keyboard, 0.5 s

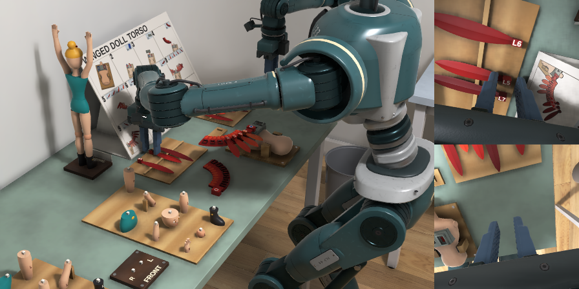R 160 770 1712, 0 100 0, 48 0 88, 22. L -171 885 1495, 0 100 1, -88 0 48, 26. Base. Camera 909, 0 50 86, 100 -1 0

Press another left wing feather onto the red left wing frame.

L> x6
